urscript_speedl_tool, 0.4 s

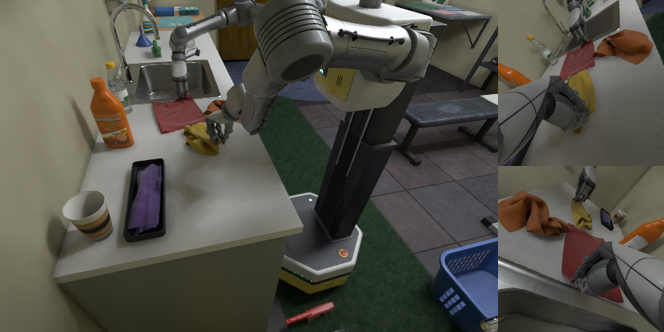R -287 560 1140, 0 100 -2, 8 -2 -100, 0, tips 18 47 133, 25 60 135, 6 58 135, -11 54 132. L -81 540 755, 0 100 1, 76 1 -65, 0, tips 18 -47 133, 25 -62 135, 6 -60 135, -12 -55 131. Base. Camera 1505, 2 66 75, 100 -3 0

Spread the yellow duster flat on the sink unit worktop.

speedl(in_tool([0.001, 0.010, 0.000, 0.00, 0.00, 0.00]), a=5) # right
rq_move(255) # right
set_thumb([0.000, 0.000, 0.000]) # right
set_index([0.000, 0.000, 0.000]) # right
set_middle([0.000, 0.000, 0.000]) # right
set_ring([0.000, 0.000, 0.000]) # right
speedl(in_tool([-0.020, 0.001, 0.001, 0.01, -0.02, 0.02]), a=5) # left
rq_move(255) # left
set_thumb([0.000, 0.000, 0.000]) # left
set_index([0.000, 0.000, 0.000]) # left
set_middle([0.000, 0.000, 0.000]) # left
set_ring([0.000, 0.000, 0.000]) # left
set_base([0.000, 0.000, 0.000])
